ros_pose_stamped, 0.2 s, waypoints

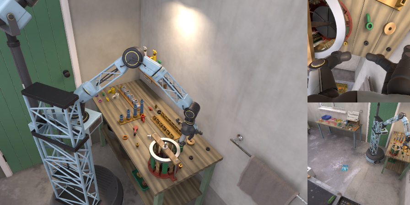R 278 -712 192, 4 -1 -100, 93 -36 4, 38, tips 0 -32 157, 30 124 158, 0 30 160, -30 124 157. Base. Camera -801 -874 1291, 75 29 -59, 39 -92 5
pose: {position: {x: 0.2781, y: -0.7120, z: 0.1923}, orientation: {x: 0.824, y: 0.566, z: 0.013, w: 0.015}}
gripper: {position: 0.0385}
thumb: {thumb_x: 0.0000, thumb_y: -0.0321, thumb_z: 0.1575}
index: {index_x: 0.0303, index_y: 0.1239, index_z: 0.1575}
middle: {middle_x: 0.0000, middle_y: 0.0297, middle_z: 0.1599}
ring: {ring_x: -0.0303, ring_y: 0.1242, ring_z: 0.1575}
base: {forward: 0.0000, left: 0.0000, turn_left: 0.000}

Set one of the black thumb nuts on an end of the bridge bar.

pose: {position: {x: 0.3045, y: -0.7399, z: 0.1495}, orientation: {x: 0.842, y: 0.538, z: 0.010, w: 0.017}}
gripper: {position: 0.0388}
thumb: {thumb_x: 0.0000, thumb_y: -0.0322, thumb_z: 0.1577}
index: {index_x: 0.0303, index_y: 0.1244, index_z: 0.1571}
middle: {middle_x: 0.0000, middle_y: 0.0299, middle_z: 0.1598}
ring: {ring_x: -0.0303, ring_y: 0.1246, ring_z: 0.1568}
